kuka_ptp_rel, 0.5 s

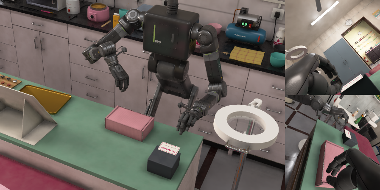R joints 50 32 -39 109 70 -86 -14, 438 -81 966, 0 0 -100, 36 93 0, 3, tips 15 38 124, 24 55 125, 6 56 125, -10 40 66, -22 39 59. L joints 4 22 0 101 20 -5 1, 570 305 924, 87 -4 -49, -49 6 -87, 20, tips 15 -29 125, 23 -64 126, 6 -64 125, -10 -40 66, -22 -39 60. Torso joints 307. Camera 1910 685 2005, -77 -34 -54, -43 90 5

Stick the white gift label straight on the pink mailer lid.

R: GRIP(2.5)
L: PTP_REL {A1 0.03, A2 -2.46, A3 1.73, A4 -1.29, A5 -0.78, A6 1.77, A7 -0.67}
